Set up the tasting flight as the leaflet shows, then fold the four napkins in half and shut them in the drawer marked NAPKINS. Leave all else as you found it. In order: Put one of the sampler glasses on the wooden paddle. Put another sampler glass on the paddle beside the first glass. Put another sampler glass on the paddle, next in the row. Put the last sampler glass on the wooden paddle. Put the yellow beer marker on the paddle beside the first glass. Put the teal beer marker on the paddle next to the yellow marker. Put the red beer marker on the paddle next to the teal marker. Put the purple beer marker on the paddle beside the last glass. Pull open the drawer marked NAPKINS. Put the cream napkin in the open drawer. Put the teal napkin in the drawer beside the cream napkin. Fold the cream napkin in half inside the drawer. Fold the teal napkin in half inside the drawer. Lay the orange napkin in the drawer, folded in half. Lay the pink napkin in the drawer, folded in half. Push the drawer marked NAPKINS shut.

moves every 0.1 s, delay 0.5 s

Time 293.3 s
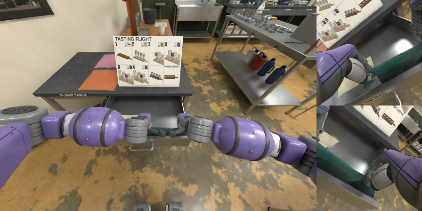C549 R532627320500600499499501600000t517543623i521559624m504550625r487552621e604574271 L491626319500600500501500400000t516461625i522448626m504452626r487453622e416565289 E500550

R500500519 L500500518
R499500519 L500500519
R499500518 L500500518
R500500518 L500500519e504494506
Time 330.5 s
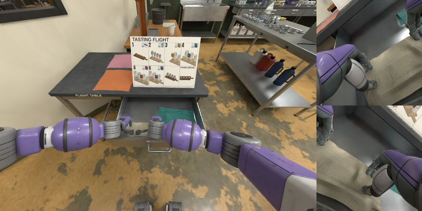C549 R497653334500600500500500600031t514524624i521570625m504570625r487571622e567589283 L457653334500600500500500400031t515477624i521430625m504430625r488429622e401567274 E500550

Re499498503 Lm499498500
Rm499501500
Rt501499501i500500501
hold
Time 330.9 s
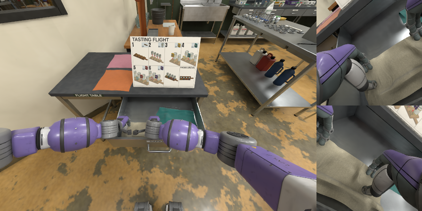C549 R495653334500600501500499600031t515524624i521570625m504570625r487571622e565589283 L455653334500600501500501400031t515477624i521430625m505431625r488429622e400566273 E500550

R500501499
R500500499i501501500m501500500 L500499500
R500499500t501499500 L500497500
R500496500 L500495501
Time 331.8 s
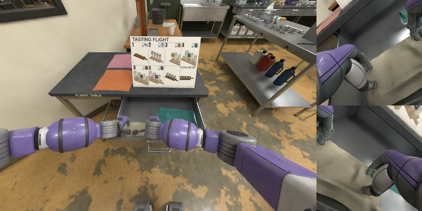C549 R494652333500600500500500600033t516523625i521571626m504571625r487571622e565588284 L455652334500600500500500400032t515477624i521430625m504429625r488429622e399566273 E500550

R514482507 L515482508
R515481508 L515481508
R515481509 L515481508
R515481508e514488506 L515481508
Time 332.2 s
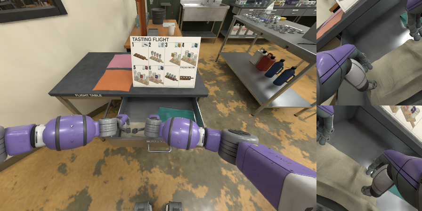C549 R495647334500600500500500600033t515523624i521571626m504571625r487571622e567587284 L456647334500600500500500400032t515477624i521430625m504430625r488429622e399563274 E500550

R513485507 L513485507
R509489505 L510489505
R505494502 L505495502
hold
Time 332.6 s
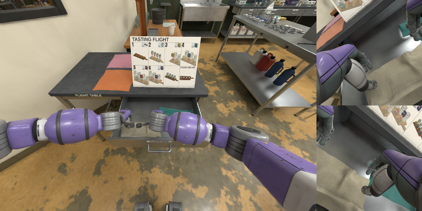C549 R500641337500600501500499600032t515523625i521571626m504571625r487571622e571585285 L461640337500600500500500400032t515477624i521430625m504430625r488429622e400562277 E500550

hold
hold
R505498500500500501500t500495500i500505500m500505500r500505500 L505500501t500506500i500494500m500494500r500494500
R511495500500500503500t500489500i500510500m500510500r500511500 L512501502
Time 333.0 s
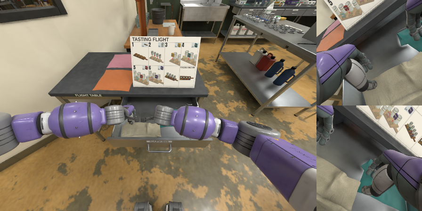C549 R505635339500600500500500600032t515524625i521571626m504571625r487571622e576580287 L466635340500600500500500400032t515477624i521430625m504430625r488429622e403560280 E500550

R518492500500500506500t500484500i500515500m500515500r500513500 L521501503e515503513
R522490500500500508500t500485500i500514500m500514500r500514500 L526502504r500498500
R525489499500500508500 L528502504
R525488499500500508500 L528502504
R525488499499500508500r500502499 L528502504
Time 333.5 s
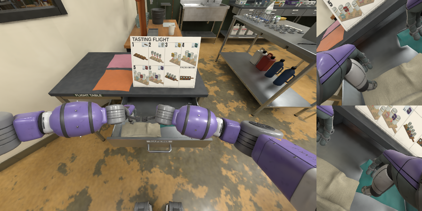C549 R507634339499600500500500600037t515521625i521573626m504573625r487573622e578580287 L467635340500600500500500400037t515479624i521427625m504427625r488427622e403561281 E500550

R525489500499500508500e529486486 L528502504
R525489500500500508500e529484485 L528502504
R526488500500500509500 L529501504
R526488499500500509500 L528502504
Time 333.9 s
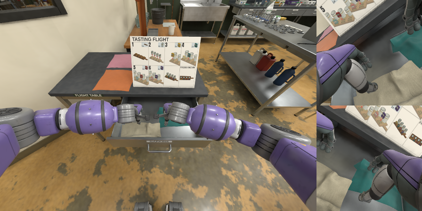C549 R515630339488599501500499600069t515505625i521589626m504589625r487589622e588578283 L478635341500600500500500400043t515482624i521424625m504424625r488423622e410563286 E500550

R526488499500500508500 L527502504500500500500e525503510
R526489499500500508500 L525504503e524502509
R524489499500500508500 L522505503
R524488499500500510500 L519508502
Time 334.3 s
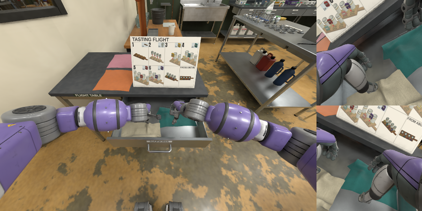C549 R525625339477597500500500600070t515504625i521589626m504589625r487590621e601573277 L489636343500600500500500400044t515482624i521424625m504424625r488423622e420566291 E500550

R523486499500500511500 L515509502
R524485500500500512500 L514510501
R524485499499500513500 L513510501500500500500
R524485500499500513500 L512511501
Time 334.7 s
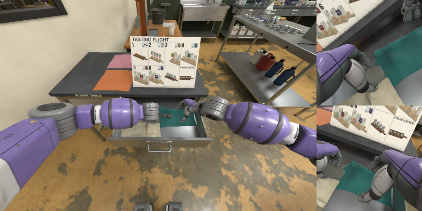C549 R536620339465594500500500600070t515504625i521589626m504589625r487590621e611566269 L500638345500600500500500400044t515483624i521424625m504424625r488423622e430568295 E500550

R523485500500500513500 L512511501
R523485499500500513500 L512511501
R522487499500500512500 L512510502
R518489500500500510500 L510509501
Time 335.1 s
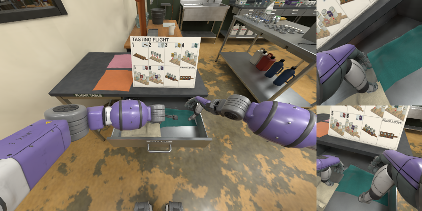C549 R546613338449586500500500600070t515504625i521589626m504589625r487590621e621557259 L508642346500600500500500400044t515483624i521424625m504424625r488423622e439572296 E500550

R513491500500500507500 L507506501
R507495500500500504500 L504503500
hold
R500500500
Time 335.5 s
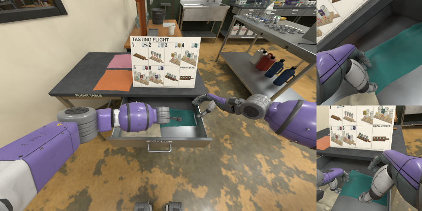C549 R554607338436577500500500600070t515504625i521589626m504589625r487590621e624551254 L512646346500600500500500400044t515483624i521424625m504424625r488423622e444574295 E500550

hold
hold
L499502501500499500500
L498503501501498500500
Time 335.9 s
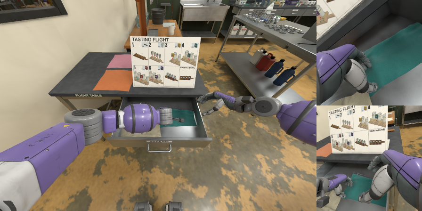C549 R558604338429571500500500600070t515504625i521589626m504589625r487590621e626548251 L515648346500600500500500400044t515483624i521424625m504424625r488423622e447575295 E500550

L498505501501496500500
L498506500501495500500
L498507501501495500500e504502500
L497506501501496500500e504501500
L498505501
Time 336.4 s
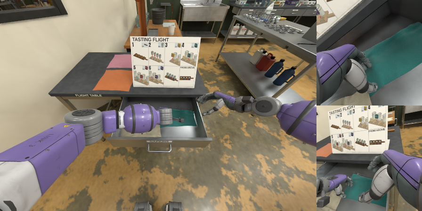C549 R559604338429571500500500600070t515504625i521589626m504589625r487590621e626548251 L514649347500600500501500400044t515483624i521424625m504424625r488423622e448576295 E500550

L499503500
L500503500
L500503500
L500503500
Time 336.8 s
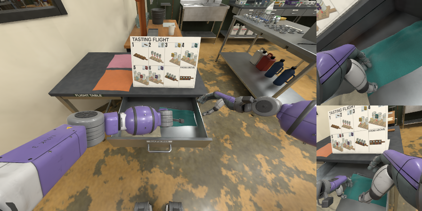C549 R558604338429571500500500600070t515504625i521589626m504589625r487590621e626548251 L513651347500600502508502400044t515483624i521424625m504424625r488423622e449577294 E500550

hold
hold
Lt500495500i500505500m500505500r500505500
hold
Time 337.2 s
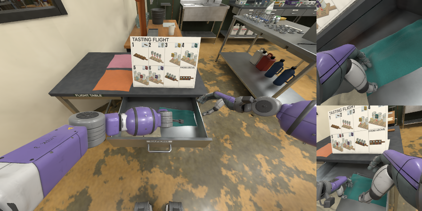C549 R558604338429571500500500600070t515504625i521589626m504589625r487590621e626548251 L513653347500600502508502400044t515483624i521424625m504424625r488423622e450577294 E500550

Li500505500m500505500r500505500
Lt500496500i500505500m500505500r500505500
Lt500496500i500505500m500505500r500505500
Li500505500m500505500r500505500
Lt500496500i500505500m500505500r500505500
Lt500496500i500505500m500505500r500505500
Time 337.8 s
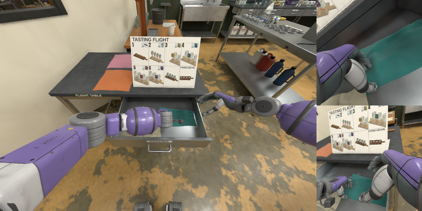C549 R558604338429571500500500600070t515504625i521589626m504589625r487590621e626548251 L513653347500600502508502400038t515480624i521427625m504427625r488427622e450578294 E500550

Lt500496500i500505500m500505500r500505500
Lt500496500i500505500m500505500r500505500
Lt500496500i500505500m500505500r500505500
Lt500496500i500505500m500505500r500505500
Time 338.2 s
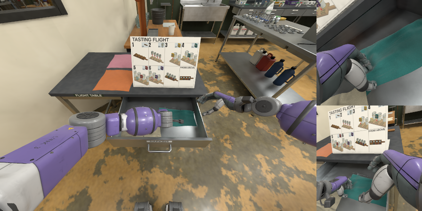C549 R558604338429571500500500600070t515504625i521589626m504589625r487590621e626548251 L513653347500600502508502400028t515477624i521433625m504433625r488433622e450578294 E500550

Lt500496500i500506500m500505500r500505500
Lt500495500i500506500m500505500r500505500
Lt500495500i500506500m500506500r500505500
Lt500495500i500506499m500506500r500505500
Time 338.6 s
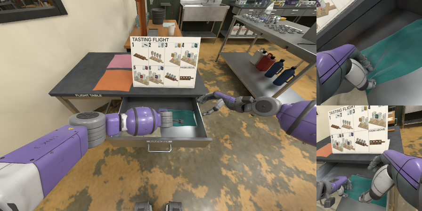C549 R558604338429571500500500600070t515504625i521589626m504589625r487590621e626548251 L513653347500600502508502400017t515472624i521439626m504440625r488440622e450578294 E500550

Lt500495500i500506499m500506500r500505500
Lt500495500i500505499r500505500
Lt500494500
Lt500495499i499503499m500503499
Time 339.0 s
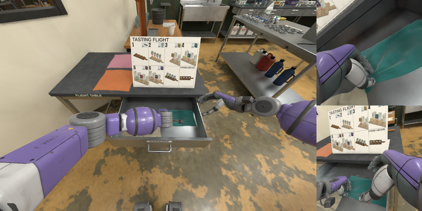C549 R558604338429571500500500600070t515504625i521589626m504589625r487590621e626548251 L513653347500600502508502400006t515468624i521446626m504446626r488446622e450578294 E500550

Lt501489497i499505498m501505498
Lt501485495i499508497
hold
L500503499m500505498
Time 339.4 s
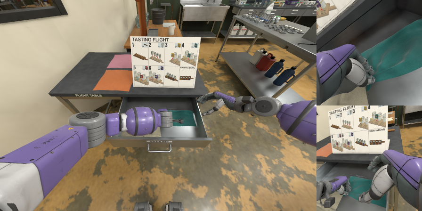C549 R558604338429571500500500600070t515504625i521589626m504589625r487590621e626548251 L513653347500600502508502400000t515466625i522450625m504451626r488452622e450577294 E500550

hold
hold
hold
hold
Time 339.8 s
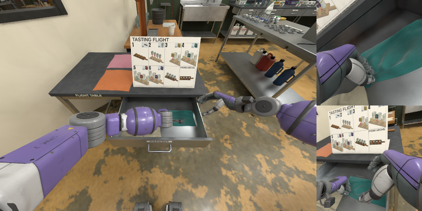C549 R558604338429571500500500600070t515504625i521589626m504589625r487590621e626548251 L513653347500600502508502400000t515464625i521450625m504452626r488453622e450577294 E500550

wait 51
L500502499
L500500499
L501497500
L502494500
L502493500
L502492500
L503491500
L505489500500501500500
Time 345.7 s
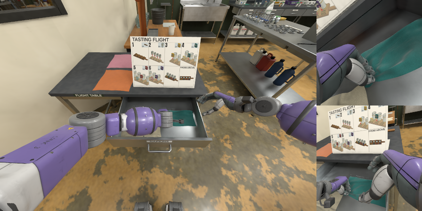C549 R558604338429571500500500600070t515504625i521589626m504589625r487590621e626548251 L513653347500600502508502400000t515464625i522451625m503453626r488453622e450577294 E500550

L506488500499502500500
L507487500499503500500
L507487500499503500500
L507487500499503500500e500491506
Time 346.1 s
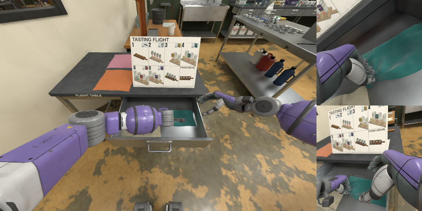C549 R558604338429571500500500600070t515504625i521589626m504589625r487590621e626548251 L514649347500600502508502400000t515464625i522451625m503453626r488453622e449577294 E500550

L507487499499503500500
L506487500499503500500
L505489500
L504493500500502500500
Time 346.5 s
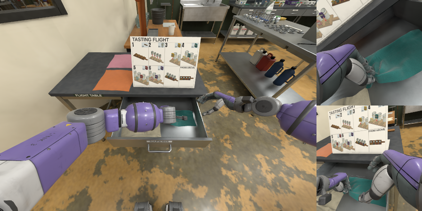C549 R558604338429571500500500600070t515504625i521589626m504589625r487590621e626548251 L517644347500600501505501400000t515464625i522451625m503453626r488453622e450575296 E500550

L502496500
hold
L500500500
hold
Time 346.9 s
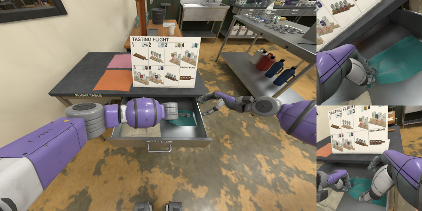C549 R558604338429571500500500600070t515504625i521589626m504589625r487590621e626548251 L519638347500600500501500400000t515464625i522451625m503453626r488453622e450571298 E500550

hold
hold
hold
hold
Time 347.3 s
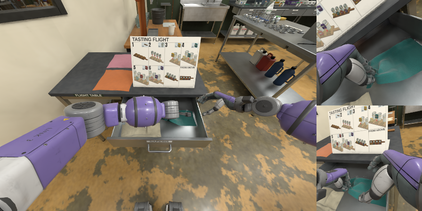C549 R558604338429571500500500600070t515504625i521589626m504589625r487590621e626548251 L520637347500600500499500400000t515464625i522451625m503453626r488453622e450571298 E500550

L501497500
L502492500
L504487499
L505484499
L506482499
L505483499
L505483499e502490505
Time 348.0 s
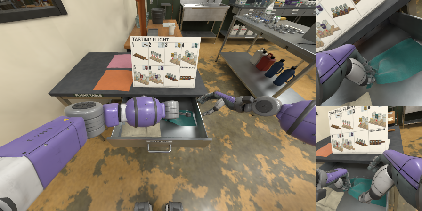C549 R558604338429571500500500600070t515504625i521589626m504589625r487590621e626548251 L520636347500600500499500400000t515464625i522451625m503453626r488453622e450570298 E500550

L505482499
L506482499
L506482498
L505483499
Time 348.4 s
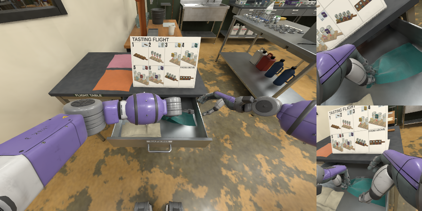C549 R558604338429571500500500600070t515504625i521589626m504589625r487590621e626548251 L522630347500600500500500400000t515464625i522451625m503453626r488453622e450568300 E500550

L504482499
L504482499
L504481499
L503480499e501488505
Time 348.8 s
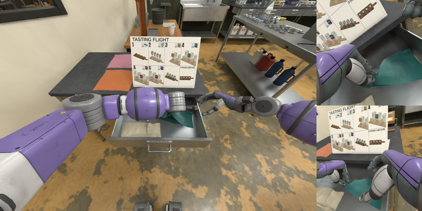C549 R558604338429571500500500600070t515504625i521589626m504589625r487590621e626548251 L525623346500600500499500400000t515464625i522451625m503453626r488453622e451564302 E500550

L501478498
L500477498
L500477498
L500477498
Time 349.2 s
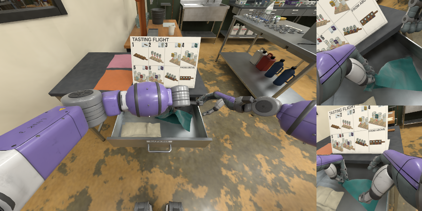C549 R558604338429571500500500600070t515504625i521589626m504589625r487590621e626548251 L526615346500600500499500400000t515464625i522451625m503453626r488453622e452562303 E500550

L500477498
L500476498
L500478498e500487504
L500477498e500486504
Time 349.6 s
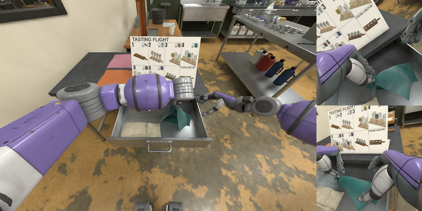C549 R558604338429571500500500600070t515504625i521589626m504589625r487590621e626548251 L527606345500600500499500400000t515464625i522451625m503453626r488453622e452557305 E500550

L499478498e500487503
L498478499
L498477499501500500500
L497478499503500500500
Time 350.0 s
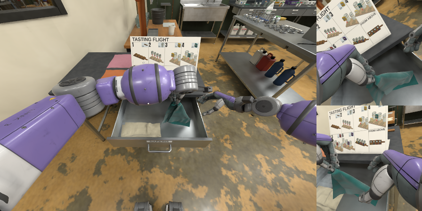C549 R558604338429571500500500600070t515504625i521589626m504589625r487590621e626548251 L527596344500600500500500400000t515464625i522451625m503453626r488453622e452552306 E500550

L496477499504500500500
L495477499504500500500
L495478499503500500500
L495479499503500500500
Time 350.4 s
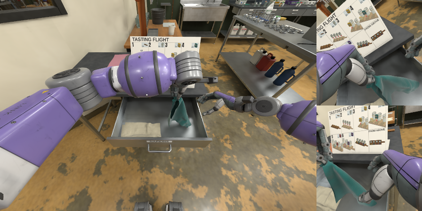C549 R559604338429571500500500600070t515504625i521589626m504589625r487590621e626548251 L526587343500600500500500400000t515464625i522451625m503453626r488453622e451547307 E500550

L496478500504500500500e496485502
L496478500504500501500e495479502
L495478500504500501500e494475501
L496482499e495481500
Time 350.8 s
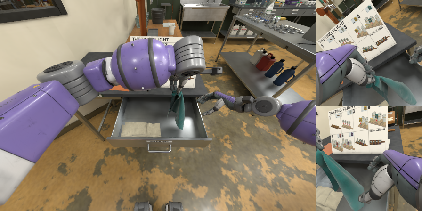C549 R558604338429571500500500600070t515504625i521589626m504589625r487590621e626548251 L525577343500600506500506400000t515464625i522451625m503453626r488453622e450543308 E500550

L497486499502500500500e497489500
L499494500e499496500
hold
hold
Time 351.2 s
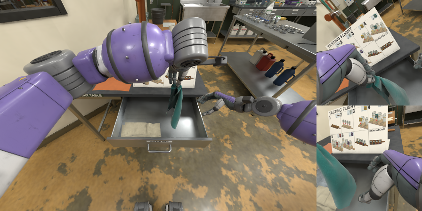C549 R558604338429571500500500600070t515504625i521589626m504589625r487590621e626548251 L523569343500599511499511401000t515464625i522451625m503453626r488453622e448538308 E500550

hold
hold
hold
hold
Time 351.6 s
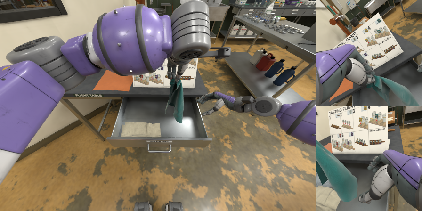C549 R558604338429571500500500600070t515504625i521589626m504589625r487590621e626548251 L522564343500599514499514401000t515464625i522451625m503453626r488453622e447533308 E500550

hold
hold
hold
hold
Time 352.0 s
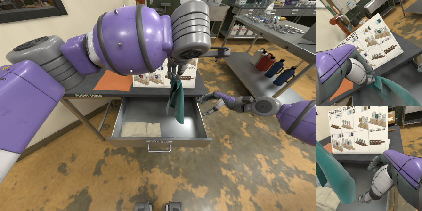C549 R558604338429571500500500600070t515504625i521589626m504589625r487590621e626548251 L522564343500599514499514401000t515464625i522451625m503453626r488453622e447533308 E500550

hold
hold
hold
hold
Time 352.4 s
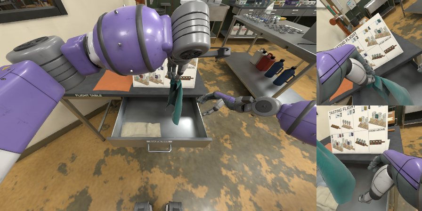C549 R558604338429571500500500600070t515504625i521589626m504589625r487590621e626548251 L522564343500599514499514401000t515464625i522451625m503453626r488453622e447533308 E500550

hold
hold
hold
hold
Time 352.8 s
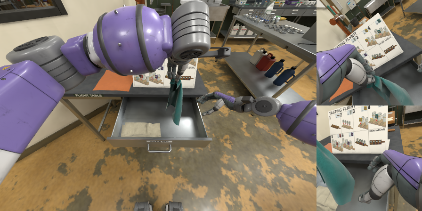C549 R558604338429571500500500600070t515504625i521589626m504589625r487590621e626548251 L522564343500599514499514401000t515464625i522451625m503453626r488453622e447533308 E500550

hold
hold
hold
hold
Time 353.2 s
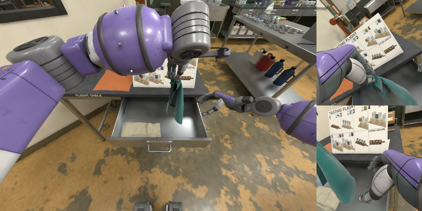C549 R558604338429571500500500600070t515504625i521589626m504589625r487590621e626548251 L522564343500599514499514401000t515464625i522451625m503453626r488453622e447533308 E500550

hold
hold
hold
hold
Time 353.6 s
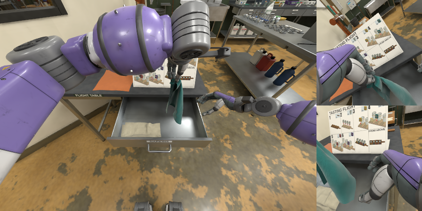C549 R558604338429571500500500600070t515504625i521589626m504589625r487590621e626548251 L522564343500599514499514401000t515464625i522451625m503453626r488453622e447533308 E500550

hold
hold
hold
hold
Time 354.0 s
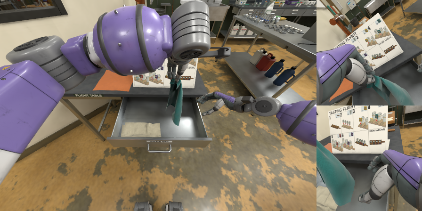C549 R558604338429571500500500600070t515504625i521589626m504589625r487590621e626548251 L522564343500599514499514401000t515464625i522451625m503453626r488453622e447533308 E500550

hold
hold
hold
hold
